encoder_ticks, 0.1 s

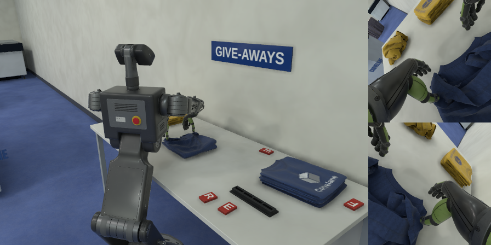R joints 73 0 -71 11 95 -58 -59, 662 -87 49, -5 -9 -99, 51 85 -11, 69, tips 15 5 124, 21 89 125, 4 89 125, -12 89 122, -27 91 109. L joints 75 13 -100 88 49 -91 122, 494 36 48, -9 -9 -99, -75 -65 13, 69, tips 15 -5 125, 21 -89 126, 4 -89 125, -12 -89 122, -27 -90 109. Torso joints 458. Base. Camera -1278 -672 828, 90 29 -34, 29 -96 -3
2880,2048,1237,2173,3132,1392,1377,69,15,5,124,21,89,125,4,89,125,-12,89,122,-27,91,109,2896,2194,914,3045,2605,1009,3431,69,15,-5,125,21,-89,126,4,-89,125,-12,-89,122,-27,-90,109,458,0,0,2048

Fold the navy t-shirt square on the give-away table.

2860,2102,1235,2283,3095,1392,1442,76,15,1,124,21,92,125,4,92,125,-12,93,122,-27,95,108,2891,2191,914,3047,2605,1010,3436,76,15,-1,125,21,-92,126,4,-93,125,-12,-93,122,-27,-94,107,458,0,0,2048
